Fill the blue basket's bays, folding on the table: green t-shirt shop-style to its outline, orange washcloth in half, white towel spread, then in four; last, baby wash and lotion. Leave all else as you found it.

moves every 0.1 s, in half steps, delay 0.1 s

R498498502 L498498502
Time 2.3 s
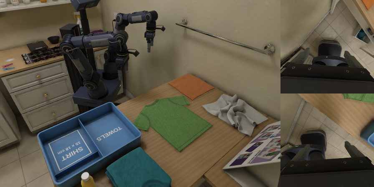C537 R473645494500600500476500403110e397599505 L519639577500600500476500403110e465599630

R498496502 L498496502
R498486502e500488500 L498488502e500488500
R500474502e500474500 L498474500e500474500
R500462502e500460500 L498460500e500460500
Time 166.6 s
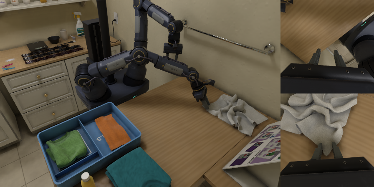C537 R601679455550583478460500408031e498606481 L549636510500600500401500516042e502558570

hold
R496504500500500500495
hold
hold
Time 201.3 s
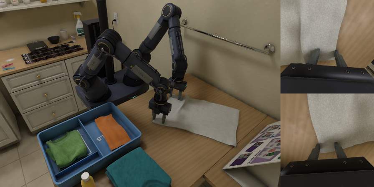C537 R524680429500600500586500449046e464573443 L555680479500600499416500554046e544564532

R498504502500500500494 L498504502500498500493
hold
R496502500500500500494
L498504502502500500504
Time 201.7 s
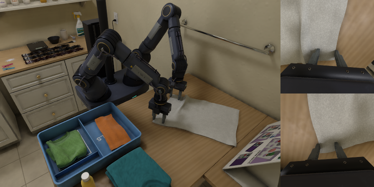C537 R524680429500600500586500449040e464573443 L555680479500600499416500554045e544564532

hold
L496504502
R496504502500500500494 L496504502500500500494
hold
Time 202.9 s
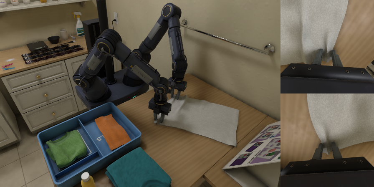C537 R524680429500600500586500449023e464573443 L555680479500600499416500554023e544564532

R496504502
hold
R496502502500500502494 L496504502500500500493
hold
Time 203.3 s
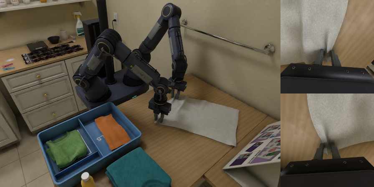C537 R524680429500600500586500449017e464573443 L555680479500600500415501553017e544564531

hold
hold
R496504500502500500493 L498504502500500502494
hold
hold
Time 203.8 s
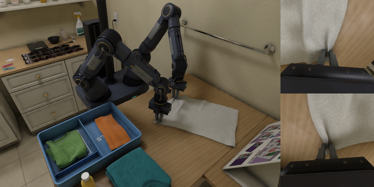C537 R524680429500600500586500449011e464573443 L555680479500600499415500553012e544564531

hold
R496504500500500500496 L496504502502500500495
hold
hold
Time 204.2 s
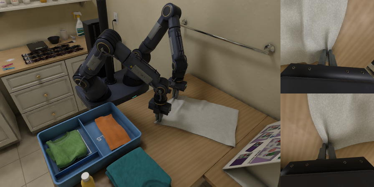C537 R524680429501600501586500449007e464573443 L555680479500600500415500553006e544564531

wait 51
R498500500 L498500500
R500492498 L498494500
R500484496 L500484496
R500474494 L500474492
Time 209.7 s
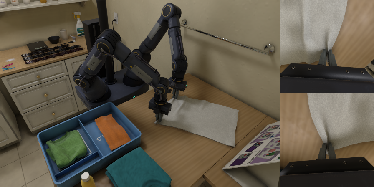C537 R524679428500600501586500449006e464573443 L555680479500600500415500553006e544564531

R499466490 L501466488
R501460488 L501460486
R501466488 L501466486
R500480494 L500480492
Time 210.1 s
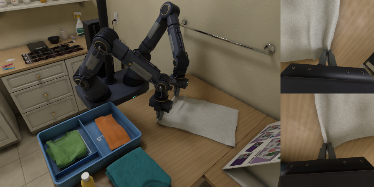C537 R525673426500600501586500449006e461571443 L555672476500600500415500553006e542563533

hold
hold
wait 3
R498500502 L500502500
hold
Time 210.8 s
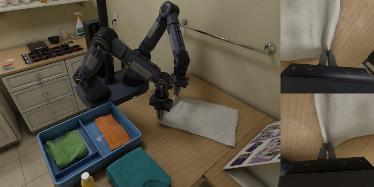C537 R525671426500600501586500449006e460571443 L555671475500600500415500553006e542562534

hold
L498498502
hold
R498498500 L498496500
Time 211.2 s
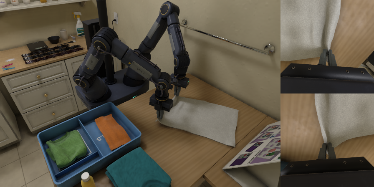C537 R525671426500600501586500449006e460571443 L556672475500600500415500553006e542562534

R498488500498504500500 L500486498498500498500
R498476498498506498500 L502476496
R498466498498506496500 L502466494498502496500
R498462496498504496500 L504464492498502494500
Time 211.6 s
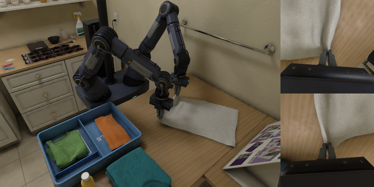C537 R525669426501600500585499447006e460570444 L556669475500600499415501553006e540562535

R500460494496504494500 L505460490496504494500
R500458494496504494500 L507458490496504494500
R500454492496504492500 L505454488496504494500
R500452492496504492500 L505452488496504492500
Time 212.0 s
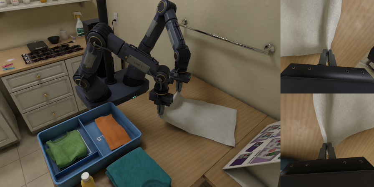C537 R525661425504600497583495445006e455567445 L558661473504600497417505555006e537560538

R499450490494504492500 L507450486496504492500
R499448490494504492500 L509448483493504490500
R501446488493506490500 L509446483493506490500
R501446488493506490500 L509446481493506490500
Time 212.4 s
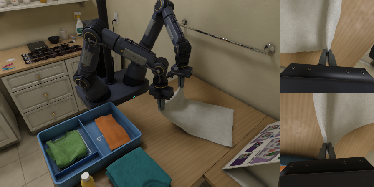C537 R525651422510599493581488443006e450563447 L560651470509599493419512557006e534559542

R501444486493506490500 L511444479493506490500
R503442484491506490500 L513442477491506488500
R503442482491504488500 L513442477491506488500
R503442482491504488500e479488515 L513442475491506488500
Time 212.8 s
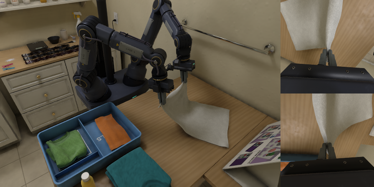C537 R526640419516598488577480440006e445560449 L562640466516598487423520560005e531558544

R503442482491506488500 L513442473491506488500
R505440480489506489500 L514440471489506489500
R505440478489506489500 L514440469489506489500
R505440476489506489500 L514440467489506487500
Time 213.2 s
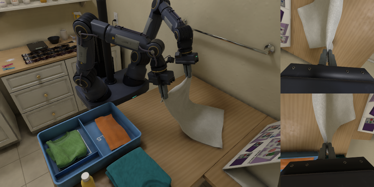C537 R527628415523595481573470439006e440558452 L565628460523595480427530561005e530557545

R507442474489506487500 L514442465489506487500
R506440472489506487500 L516442463489506487500
R506444472489506489500 L516444463489506487500
R508444470487506487500 L518444461487506487500
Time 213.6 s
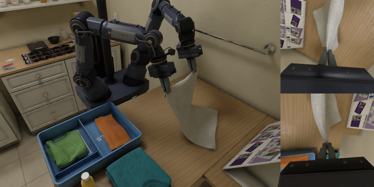C537 R529616410531591473567459439006e437557453 L569616453530591472433541562005e530557544

R510444469487506487500 L518444459487506489500
R510446467487506487500 L518446457487506489500
R510450465487508489500 L520448457487506487500
R510452463487508487500 L520452457487506487500
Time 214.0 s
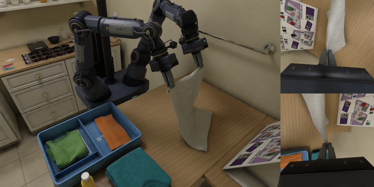C537 R531605403537586464561448440006e437557453 L573605444536586463439551561005e531558541

R512454463487506489495 L520454455487506487500
R512456461487504489500 L522456455487506489500
R514458459487506489500 L521458451487506489500
R514462461487506489500 L521462453487504489500
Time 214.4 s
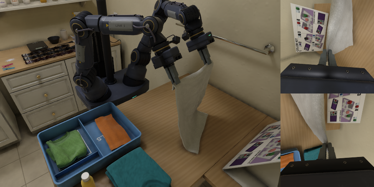C537 R534595395542579455554438442004e438557453 L577596435541579454447562558005e533558537

R516468461487506489500 L521466453487504489500
R516470461487504489500 L523470453487506489500e521512473
R516474461487504489500 L523474453487506489500
R516478459487506489500 L523478453487504489500
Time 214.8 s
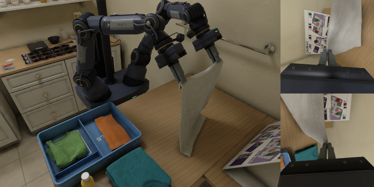C537 R538588386546570446546429446004e442558452 L583588423546570445455571554005e538561529

R516482461487506491500 L520482455487504491500
R516486463489504491500 L520486457487504491500
R516490465489504491500 L522490459489504491500
R514492465489504491500 L520492459490504493500
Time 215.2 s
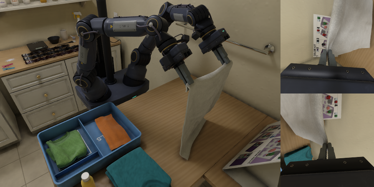C537 R542585378548564440540423450004e445560451 L587585415548563439461577550005e540562525

R514496467490504493500 L520496461490504493500
R512498471490504493500 L518498467490504493500
R513500475492504492500 L516500469492504492500
R509500479492502494500 L513500475494502494500
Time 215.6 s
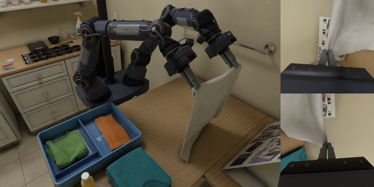C537 R545585371549556434534417455004e449562449 L592585405549556433467583545005e542565519

R505500486 L507502484496502496500
R500500496498500498500
R498498502
hold
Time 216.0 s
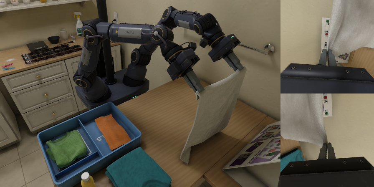C537 R547585368550553432532416457004e450563448 L594585402550553432469585543005e543566517

hold
hold
hold
hold
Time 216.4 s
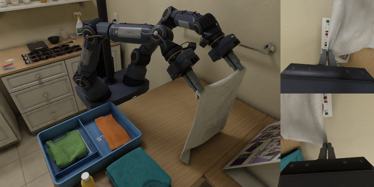C537 R547585368550553432532415457004e450563449 L594585402550553432469585543005e543566517

hold
hold
hold
hold
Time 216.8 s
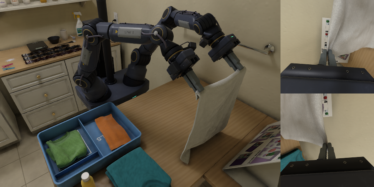C537 R547585368550553432532415457004e450563449 L594585402550553432469585543005e543566517

hold
hold
hold
hold
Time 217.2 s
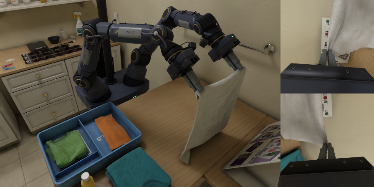C537 R547585368550553432532415457004e450563449 L594585402550553432469585543005e543566517

hold
hold
hold
hold
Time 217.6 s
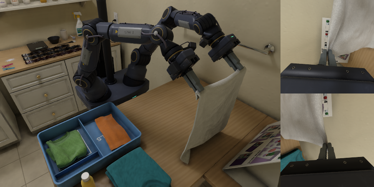C537 R547585368550553432532415457004e450563449 L594585402550553432469585543005e543566517

hold
hold
hold
R500484498496500496500 L500484498496500498500
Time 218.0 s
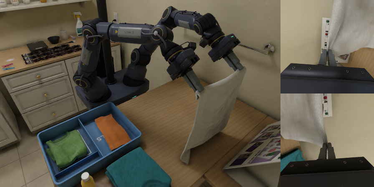C537 R547585368550553432532415457004e450563449 L594585402550553432469585543005e543566517

R502470496494500494500 L502470496494500496500
R502464496 L500462496
R500466498 L498464498498500498500
R496470502 L496468502
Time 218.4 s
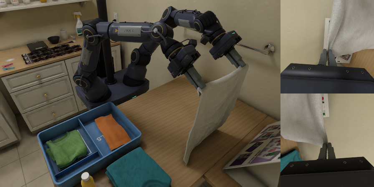C537 R547580367551551431530414459004e451563448 L595581402551551430470586541005e543566517

R492474508500500500500 L494476508502500500500
R487484515504500502500 L489486517504500502500
R481494521506500504500 L483496523506500504500
R477508527506500506500 L477510527508500506500
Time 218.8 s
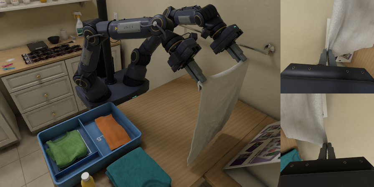C537 R546576369551552431531415458004e450563448 L594576403550552431470586542005e542566516

R478520531508500506500 L476518529508500506500
R474526533508502506500 L474526533508500508500
R472532536510502507500 L474532537508500508500
R470538540511500509500 L470538540510500507500
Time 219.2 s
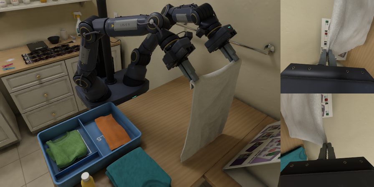C537 R542579374549558434534418453004e446560451 L589579409548558434466582547005e541563521

R470542538511500509500 L470540538512500507500
R470546538510500507500 L470544538513500509500
R470546538512500507500 L470546538511500509500
R470548540512500507500e481492513 L470546540510500507500
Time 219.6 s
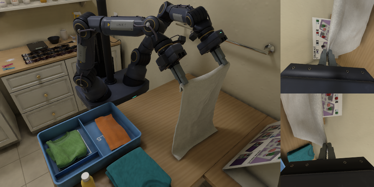C537 R536588382545565438538424448004e440557454 L584588416544565439462576553005e539561528

R470546540510500507500 L470546540510500507500
R470546540510500507500 L472548538510500507500
R470546538513500509500 L472548538510500507500
R472548538513500509500 L470546536510500507500
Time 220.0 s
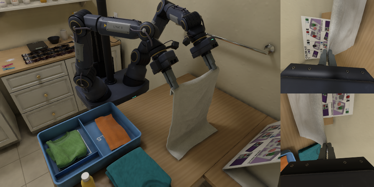C537 R531598390542571444542430442004e435556456 L578598424541572444458570558005e536560534

R470548538510500507500 L470546538512500507500
R470548540510500507500 L470548540512500507500
R470546538511500509500 L470548540511500509500
R472548538511500509500 L472546538511500509500
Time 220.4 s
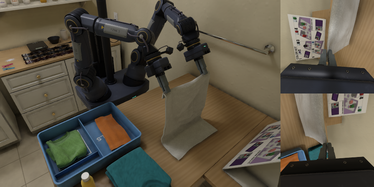C537 R525608398537578449546437437004e431555457 L572609432537578449455563563005e534559538

R472548538510500507500 L472548538510500507500
R470546538512500507500 L470548538510500507500
R468548540512500507500 L470546540510500507500
R470548538510500507500 L472546538510500507500
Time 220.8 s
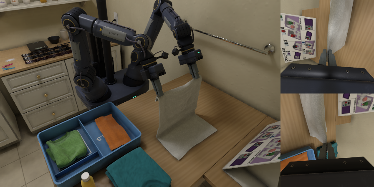C537 R519618405533583455549445433004e428554458 L567619440532583455451555567005e532558542

R472548538510500507500 L472548538512500507500
R470548540513500509500 L470548538512500507500
R470548540513500509500 L470546538510500507500
R470546538511500509500 L470546538511500509500
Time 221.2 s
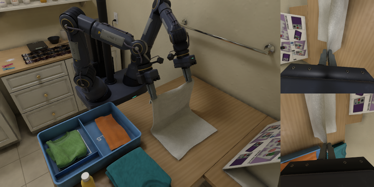C537 R514629413528588462552453429004e426554458 L561629447528588462448547572005e530558544

R472546538510500507500 L472546538511500509500
R472548540510500507500 L470548540510500507500
R470550540512500507500 L470548540510500507500
R470548538510500507500 L472546538510500507500
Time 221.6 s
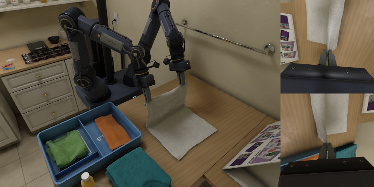C537 R508639421523592469554461426004e425554458 L555639455523592469446539575005e529557546

R470548538510500507500 L472548538510500507500
R472546538511500509500 L472548538510500507500
R470548540513500509500 L470548540511500509500
R470548538512500507500 L470548538511500509500
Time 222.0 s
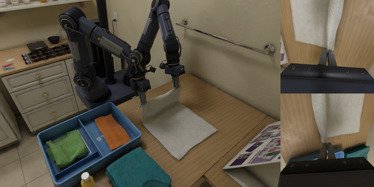C537 R502649428518595475556470423004e426554458 L550649463518595475444530577005e529557546

R472546538510500507500e514500503 L470546538510500507500
R472546538510500507500e520500503 L470546538512500507500
R472546540510500507500e520502501 L472546538510500507500
R470548538510500507500 L472548538510500507500
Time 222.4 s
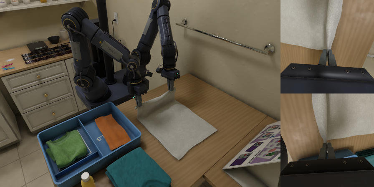C537 R497659436513598483558479421004e428554458 L544659470512598483442521579005e531558545

R470546538510500507500 L472546538508500506500
R472542536508500506500 L474542535506500504500
R476538531 L476538533504500504500
R478532529504500502500 L476532529504500504500
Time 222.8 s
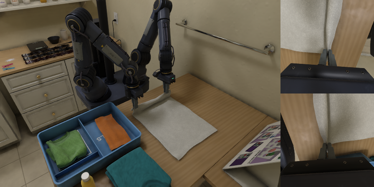C537 R491669443508599489558487420004e432555458 L539669478508599489442514580005e533558542

R477528527504500502500 L477526527
R479522525504500502500 L481522525504500502500
R481518523502500502500 L481518523
R483514521502500504500 L483514521502500502500
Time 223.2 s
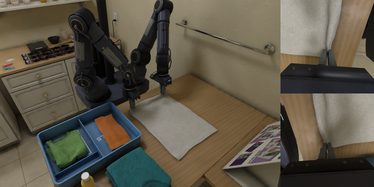C537 R487675449507599492558489420004e435555459 L535675484506599491441510580005e534559541

R487510519 L485510517502500502500
R493504510502500502500 L493504510
R496502504
R498500500502500500500
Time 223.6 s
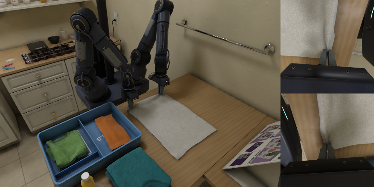C537 R485677452505600493559491419004e436555459 L532677487505600493441509580005e534559540

hold
R498498502
hold
hold
hold
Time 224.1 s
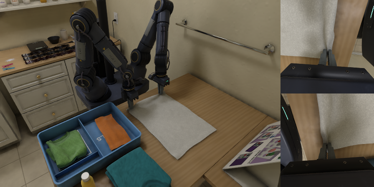C537 R485677452505600493559492419004e436555459 L532677487505600493441509580005e534559541

R498498502
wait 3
R492500508504500502500 L492500508502500502500
R487502517506500506500 L487502515506500504500
R485504521506500506500 L485502519508500506500
R485504519506500506500 L485504519506500506500
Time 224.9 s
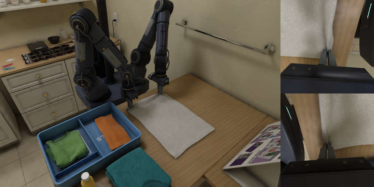C537 R483678455503600496559495419004e436555459 L531678489503600496441505581005e534559541

R485504517506500504500 L487504517506500504500
R489504513506500504515 L489504515504500504511
R492504508504500502512 L492502508
R494502506502500502528 L494502506502500502527
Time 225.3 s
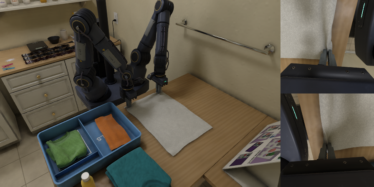C537 R481679457500600500559500419004e436555458 L529679492500600499441500581005e534559540

hold
R496498502500500500533 L496500502500500500540
R498494502 L498494502
R498490502 L498488502
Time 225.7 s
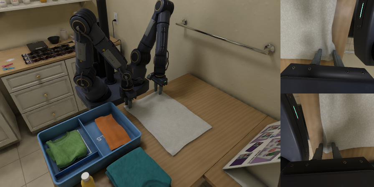C537 R481679458500600500559500419034e437555458 L528679492499600500441500581041e535559540

R500480502 L498480502
R498474500 L498474500
R498480500 L498480500
hold
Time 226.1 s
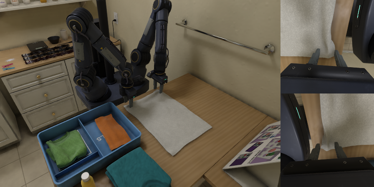C537 R481675458500600500559500419046e433555458 L528675492499600500441500581045e532558544

hold
hold
hold
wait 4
R500482498500500500503 L500482500500500500503
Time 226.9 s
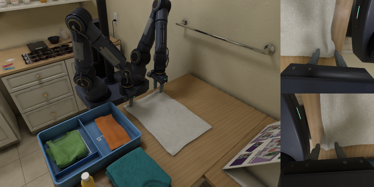C537 R481674458500600500559500419046e432554458 L528675492499600500441500581045e531558545

R502466496 L504464496
R505454490 L507454490
R511452483 L511452483
R521452473500500500495 L519452475500500500496
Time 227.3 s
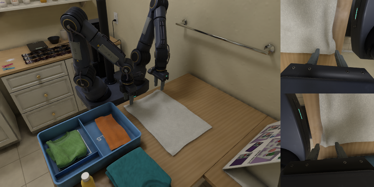C537 R482666456500600500559500419049e425554458 L530666490499600500441500581048e527557549

R526454467 L526452467
R532458456 L534458458
R537462450500500500506 L537464452
R541470444 L541470446
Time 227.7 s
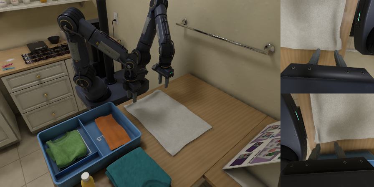C537 R488658448500600500559500419044e424554457 L535658483499600500441500581044e527557549

R545474441e536506492 L545474439
R549480437 L549480435
R551484435 L551484435e547520451
R550490431 L552488433
